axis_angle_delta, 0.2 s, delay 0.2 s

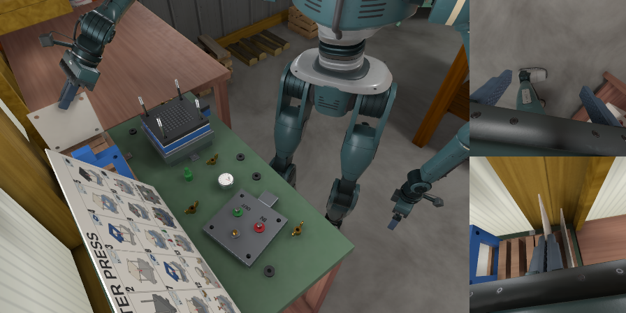R 524 -565 1059, 65 -33 -69, -42 -91 4, 2. L 97 327 495, -1 -1 -100, 99 -17 -1, 110. Camera 853 134 1533, -55 -35 -75, -46 88 -7

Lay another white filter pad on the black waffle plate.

right position: 0.0 3.1 2.1; rotation: -0.77 -0.26 0.59 16.4; gripper: 0.0
left position: 0.0 0.0 0.0
